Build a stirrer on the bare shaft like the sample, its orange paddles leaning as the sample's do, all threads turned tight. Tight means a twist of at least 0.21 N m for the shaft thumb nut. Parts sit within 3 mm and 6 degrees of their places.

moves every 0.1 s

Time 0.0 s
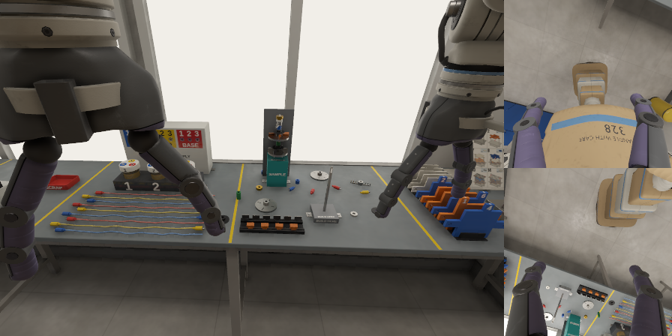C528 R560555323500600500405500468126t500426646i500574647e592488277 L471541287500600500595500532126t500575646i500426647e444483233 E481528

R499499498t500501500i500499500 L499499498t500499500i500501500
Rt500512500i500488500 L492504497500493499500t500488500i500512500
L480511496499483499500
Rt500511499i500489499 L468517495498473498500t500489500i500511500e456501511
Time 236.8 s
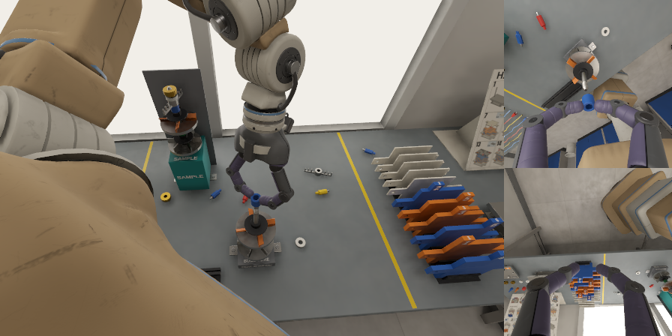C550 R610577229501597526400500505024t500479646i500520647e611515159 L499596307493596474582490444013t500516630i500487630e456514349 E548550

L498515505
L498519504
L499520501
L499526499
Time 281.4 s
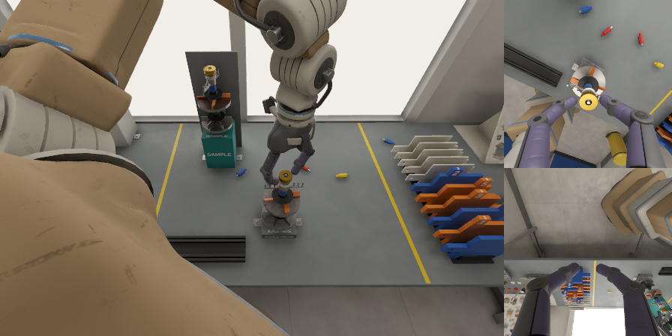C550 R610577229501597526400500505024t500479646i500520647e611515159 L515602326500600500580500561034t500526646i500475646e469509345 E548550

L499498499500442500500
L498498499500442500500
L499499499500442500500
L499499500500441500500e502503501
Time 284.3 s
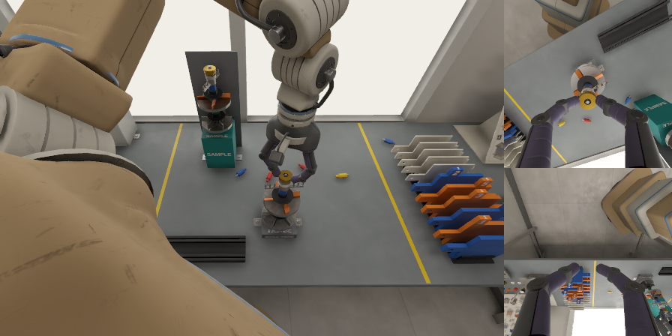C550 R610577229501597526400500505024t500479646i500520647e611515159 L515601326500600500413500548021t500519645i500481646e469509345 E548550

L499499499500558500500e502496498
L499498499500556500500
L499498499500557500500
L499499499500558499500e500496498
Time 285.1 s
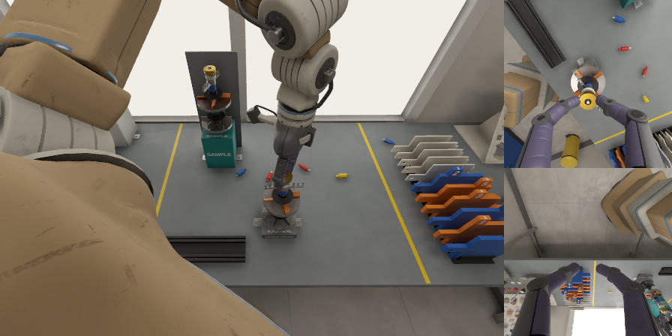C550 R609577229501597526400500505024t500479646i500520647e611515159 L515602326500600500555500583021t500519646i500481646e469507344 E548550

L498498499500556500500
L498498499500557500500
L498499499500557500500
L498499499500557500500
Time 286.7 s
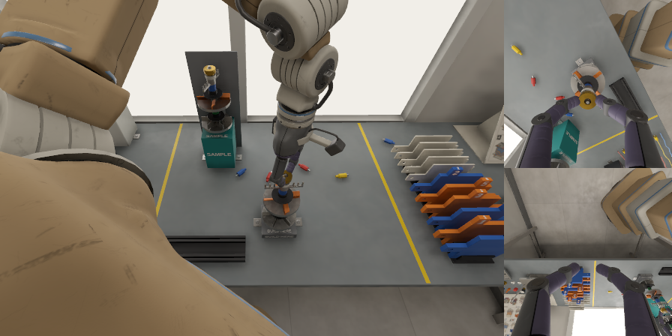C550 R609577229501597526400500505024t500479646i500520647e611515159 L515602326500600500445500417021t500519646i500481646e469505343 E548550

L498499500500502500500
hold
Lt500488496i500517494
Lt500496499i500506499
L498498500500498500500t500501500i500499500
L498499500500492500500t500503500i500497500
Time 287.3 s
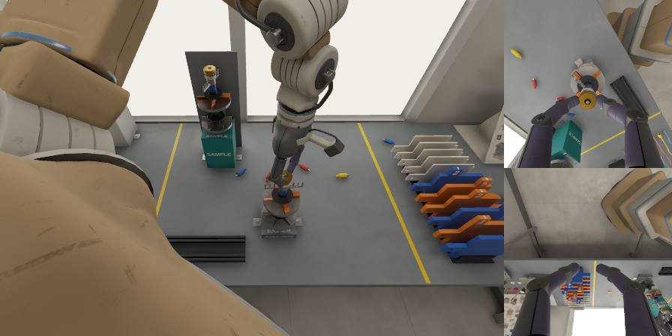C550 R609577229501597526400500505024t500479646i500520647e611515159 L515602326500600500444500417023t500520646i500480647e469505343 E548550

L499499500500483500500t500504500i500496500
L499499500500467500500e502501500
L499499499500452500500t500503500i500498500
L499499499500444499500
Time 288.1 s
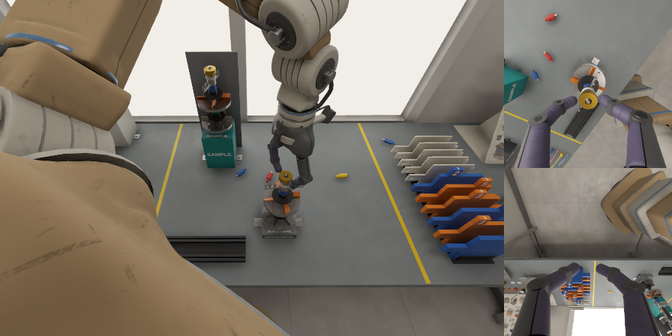C550 R610577229501597526400500505024t500479646i500520647e611515159 L515602326500600500562500421033t500525646i500476647e469507344 E548550

L499499499500442500500
L499499499500443500500e501502501
L499499499500442500500
L498498499500442500500
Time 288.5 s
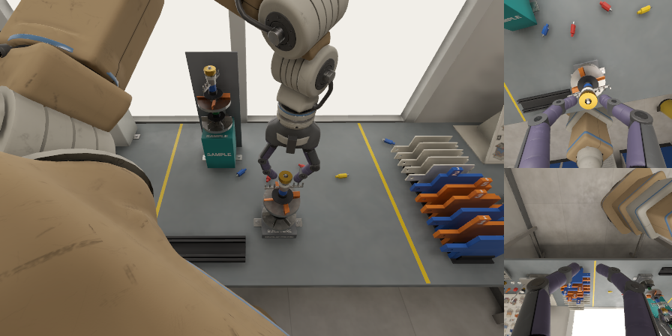C550 R610577229501597526400500505024t500479646i500520647e611515159 L515602326500600500600500492033t500525646i500476647e469509345 E548550

L498499500500441500500
L498499500500442500500e501503501
L499499500500442500500
L499499499500442500500
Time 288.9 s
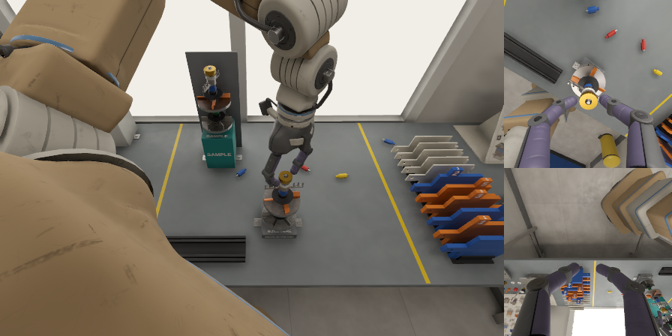C550 R610577229501597526400500505024t500479646i500520647e611515159 L515602326500600500579500561033t500525646i500476647e469511346 E548550

L499499499500442500500
L499499499500442500500e502503500
L499499500500442500500
L499499500500441500500
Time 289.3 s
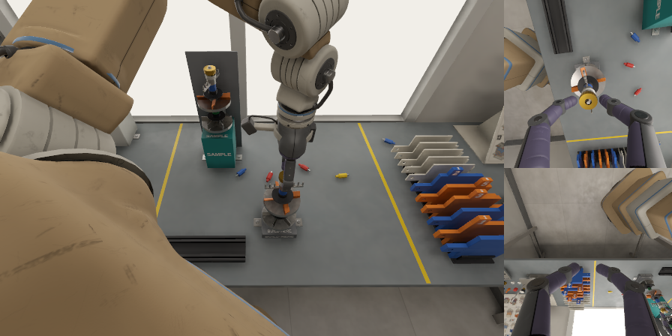C550 R610577229501597526400500505024t500479646i500520647e611515159 L515602326500600500498500600033t500525646i500476647e469512347 E548550

L499498500500443500500e502501500
L499499499500443500500e502494497
L499499499500443500500
L498499499500442500500e501500500
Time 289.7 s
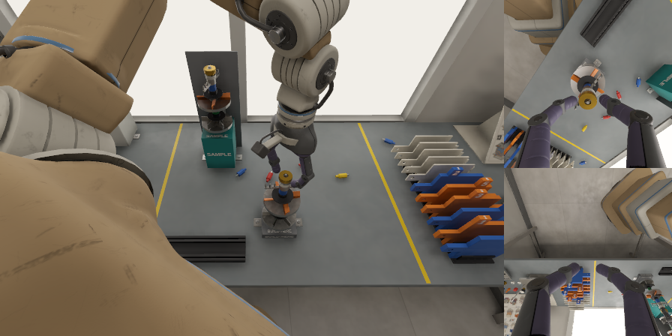C550 R610577229501597526400500505024t500479646i500520647e611515159 L515602326500600500425500566034t500525646i500476647e469511346 E548550

L498499500500442500500
L499499500500443500500
L499499500500443500500
L499499499500442499500e500502501
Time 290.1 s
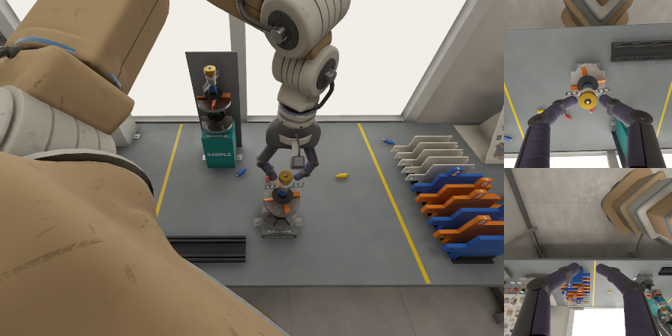C550 R610577229501597526400500505024t500479646i500520647e611515159 L515602326500600500401500489034t500525646i500476647e469513347 E548550

L498499500500447499500
L498498500500465500500
L499499499500486500500
hold
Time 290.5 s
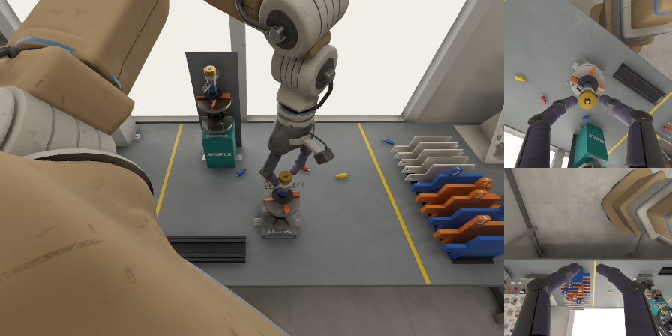C550 R610577229501597526400500505024t500479646i500520647e611515159 L515602326500600500419500441034t500525646i500476647e469514347 E548550

hold
L499499500500503500500t500495500i500505500
L499499499500506500500
L498499499500513500500t500495500i500505500
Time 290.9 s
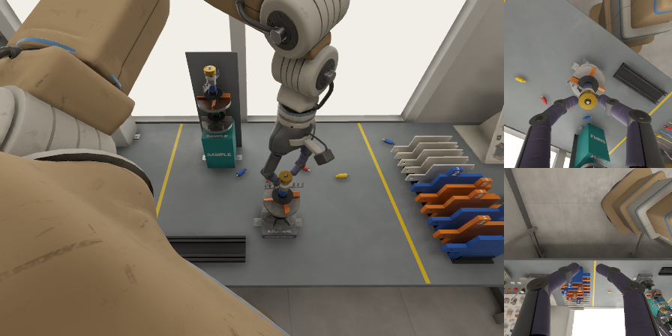C550 R610577229501597526400500505024t500479646i500520647e611515159 L515602326500600500417500444028t500522646i500478647e469514347 E548550

L498498499500522500500t500495500i500501500
L499498500500536500500t500497499i500506498
L499499500500549500500t500492497i500516494e501496498
L499499500500555500500t500486494i500524490
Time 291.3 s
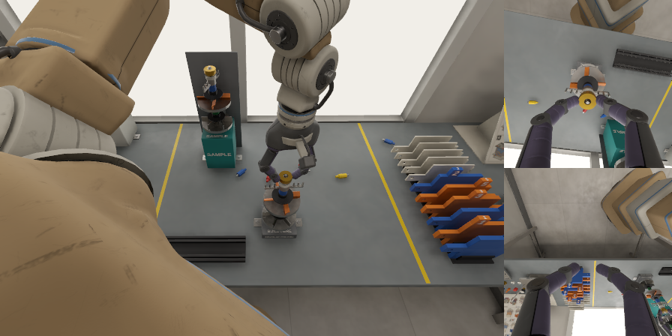C550 R610577229501597526400500505024t500479646i500520647e611515159 L515602326500600500402500479024t500520646i500479647e469513347 E548550

L499499499500557500500t500485494i500523490
L499499499500557500500t500484494i500524490e501496498
L498499499500558500500
L498498499500557500500i500523491
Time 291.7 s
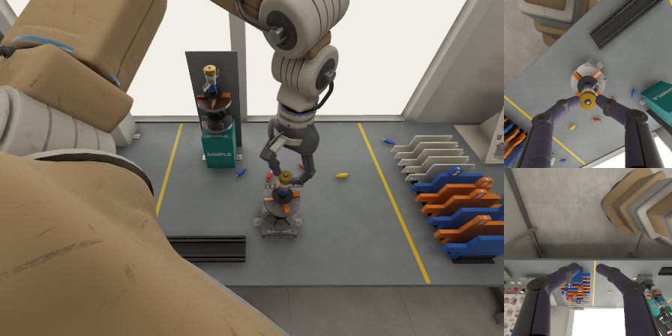C550 R610577229501597526400500505024t500479646i500520647e611515159 L515602326500600500424500565021t500519646i500481646e469511346 E548550

L499499499500558500500
L499499499500558500500e502495498
L499499499500557500500
L499499499500557500500
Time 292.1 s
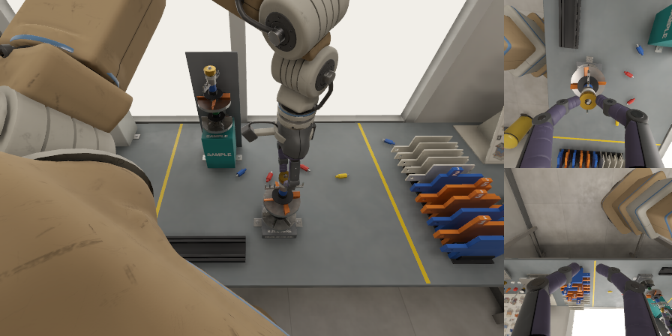C550 R610577229501597526400500505024t500479646i500520647e611515159 L515602326500600500496500600021t500519646i500482646e469510345 E548550

L499499499500558500500
L499499499500556500500e501495497
L499499499500556500500
L499499499500557500500
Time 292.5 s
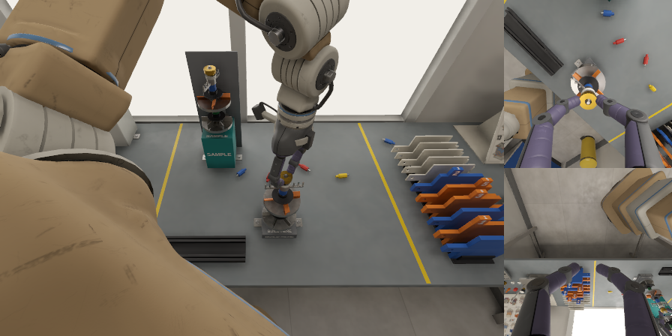C550 R610577229501597526400500505024t500479646i500520647e611515159 L515602326500600500563500578021t500519646i500482646e469508344 E548550

L499499499500558500500
L499499499500557500500e503496497
L499499498500558500500
L499499498500557500500
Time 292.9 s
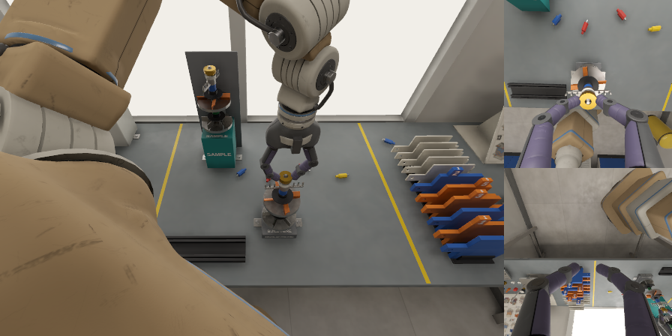C550 R610577229501597526400500505024t500479646i500520647e611515159 L515602326500600500600500497021t500519646i500482646e470506343 E548550

L498499499500557500500e501496498
L498499499500556500500
L498499498500558500500
L498499498499557500500
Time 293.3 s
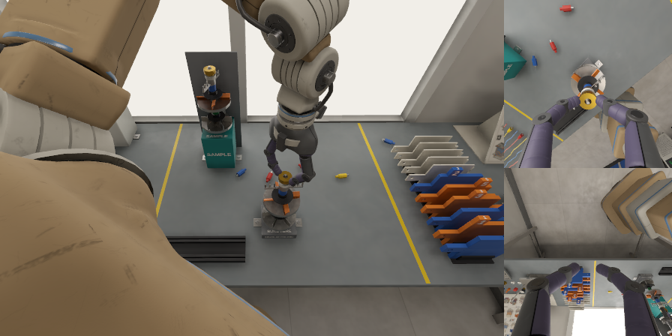C550 R609577229501597526400500505024t500479646i500520647e611515159 L515602326500600501567501425021t500519646i500481646e470505343 E548550

L498499499499558500500e500504502
L498499499500558500500
L498499499500557500500
L498499499500557500500
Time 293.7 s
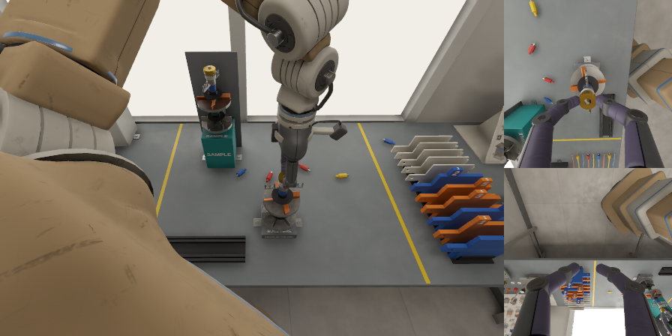C550 R609577229501597526400500505024t500479646i500520647e611515159 L515602326500600500490500400021t500519646i500481646e470505343 E548550

L498499499500554500500
L498499499500535500500
L498499499500514500500
hold
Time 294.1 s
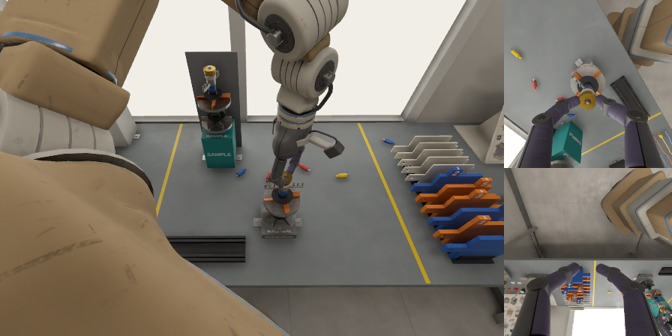C550 R609577229501597526400500505024t500479646i500520647e611515159 L515602326500600500442500418021t500518646i500481646e470505343 E548550

hold
Lt500489495i500518493
L498499500500497500500t500496499i500506498
L498499500500491500500t500501500i500499500
L498499499500483500500t500503500i500497500
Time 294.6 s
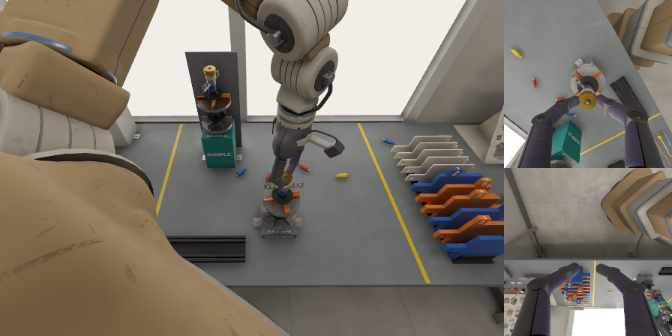C550 R609577229501597526400500505024t500479646i500520647e611515159 L515602326500600500446500416023t500519646i500480647e470505343 E548550

L499499500499466500500t500505500i500496500e501501500
L499499500499451500500t500506500i500496500
L499499500500445500500t500504500i500497500
L499499499501443500500
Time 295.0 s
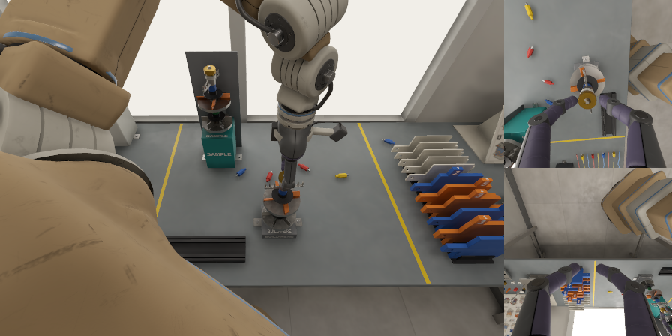C550 R610577229501597526400500505024t500479646i500520647e611515159 L515602326500600500504500400034t500525646i500475647e470506343 E548550

L499499500501442500500
L499498500500443500500e500502501
L498499500500441500500
L499499499500442500500i500501500
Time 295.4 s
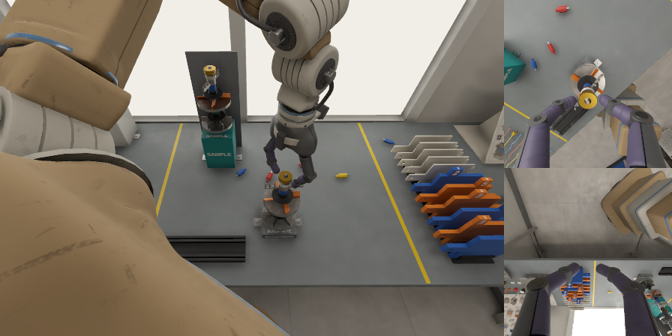C550 R610577229501597526400500505024t500479646i500520647e611515159 L515602326500600500577500436035t500525646i500474647e469507344 E548550

L499499499500442500500
L499499500500443500500e501503501
L498499500500443500500
L499499499501443500500
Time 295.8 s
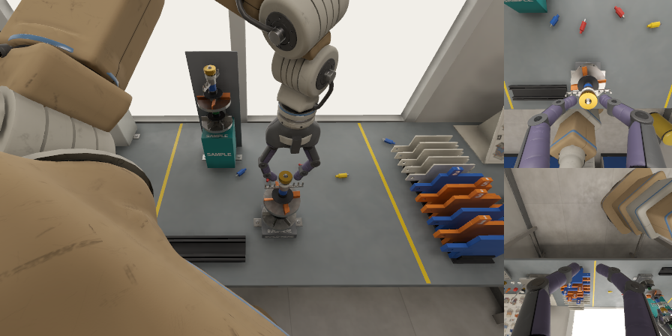C550 R610577229501597526400500505024t500479646i500520647e611515159 L515602326500600500599500514034t500525646i500475647e469509345 E548550

L499499499501443500500
L498499499500442500500e501503501
L499499499500442500500
L499499500500442500500
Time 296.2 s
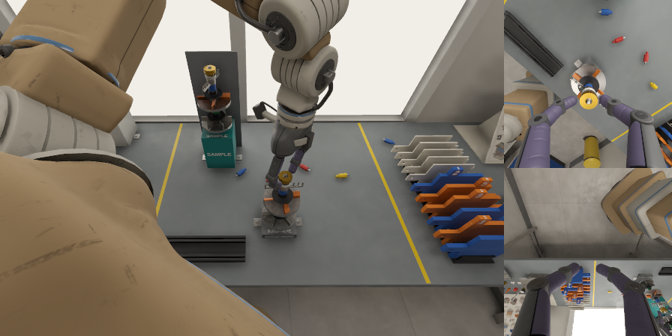C550 R610577229501597526400500505024t500479646i500520647e611515159 L515602326500600500558500582034t500525646i500475647e469511346 E548550

L499499500500442500500
L498499500500443500500e500502501
L498499499500441500500
L499498499500443500500
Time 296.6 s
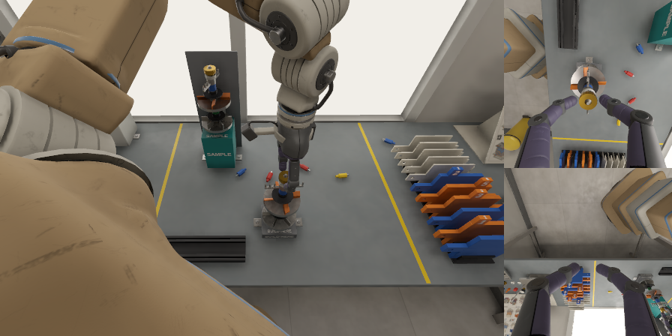C550 R610577229501597526400500505024t500479646i500520647e611515159 L515602326500600500478500598034t500525646i500475647e469512346 E548550

L499499499500442500500e501502501
L499499500500442500500e501495498
L499499500500441500500
L499499500500443500500e501500500
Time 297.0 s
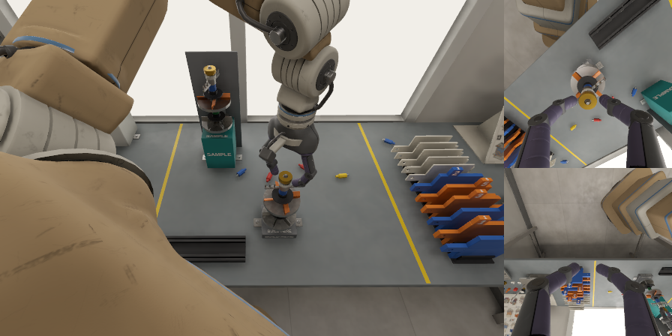C550 R610577229501597526400500505024t500479646i500520647e611515159 L515602326500600500413500550034t500525646i500475647e469512346 E548550

L499499499500442500500
L498499499500443500500
L498499499500443500500
L499499500500446500500e500502501
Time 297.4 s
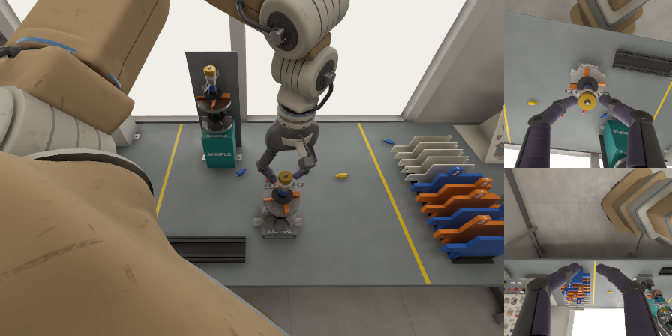C550 R610577229501597526400500505024t500479646i500520647e611515159 L515602326500600500405500470034t500525646i500475647e469513347 E548550

L499499500501465500500
hold
L499498499500498499500
hold
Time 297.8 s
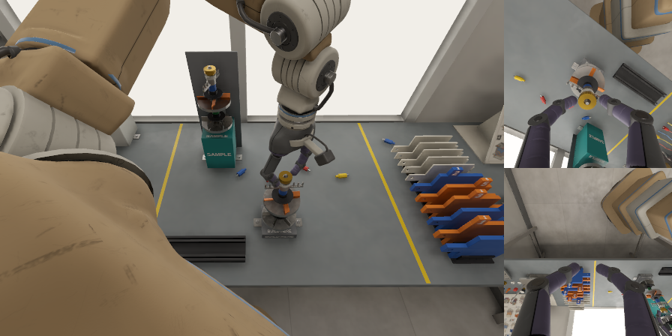C550 R610577229501597526400500505024t500479646i500520647e611515159 L515602326500600500419500442034t500525646i500475647e469513347 E548550

L499499500500500500500
hold
hold
L498499499500502500500t500496501i500505500
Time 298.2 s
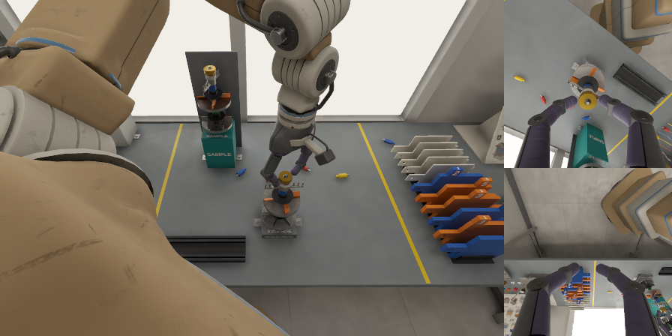C550 R610577229501597526400500505024t500479646i500520647e611515159 L515602326500600500419500442034t500525646i500475647e469513347 E548550

L498499500500505500500
L498499500500513500500t500495500i500506500
L499499500500522500500t500494500i500500499
L499499499500536500500t500494499
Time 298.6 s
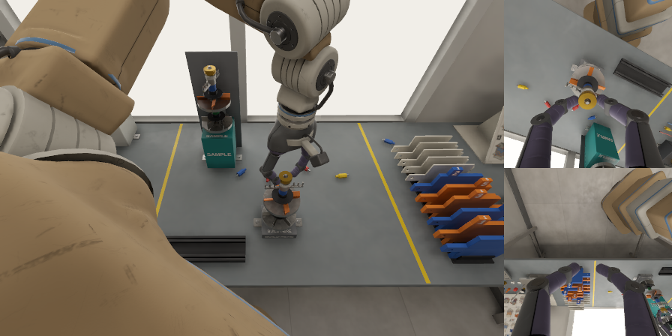C550 R610577229501597526400500505024t500479646i500520647e611515159 L515602326500600500412500453027t500521646i500478647e469513347 E548550

L499499499500548500500t500497499i500506498
L499499500500556499500t500492497i500515496e500495498
L499499500500557499500t500486494i500523492
L499498500500556500500t500483493i500525490
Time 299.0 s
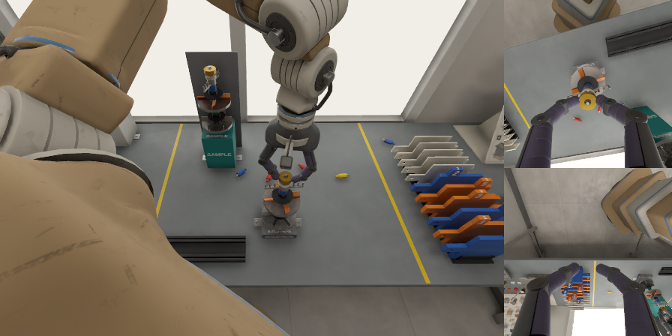C550 R610577229501597526400500505024t500479646i500520647e611515159 L515602326500600500405500530022t500519646i500481646e469512347 E548550

L499498500500557500500
L499498500500557500500e502496497
L499498499500558500500
L499499499500558500500
